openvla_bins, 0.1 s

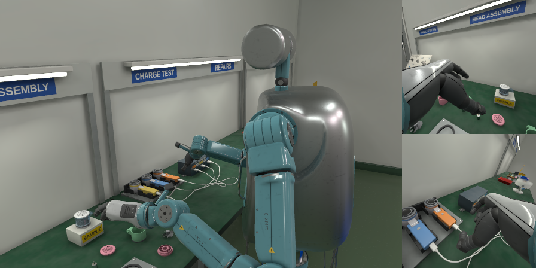R -79 161 1462, -44 80 42, 26 -33 91, 34, tips 15 13 111, 15 80 111, 6 43 74. L -248 236 857, -44 44 78, 89 29 35, 57, tips 15 3 125, 15 -96 125, 7 -44 74. Base. Camera 656, -2 -96 -26

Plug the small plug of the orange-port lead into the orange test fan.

128 122 124 134 115 126 116 128 125 132 128 130 133 128 128 128 128 128 128 128 128 128 152 128 128 128 128 128 128 128 128 128 128 128 128
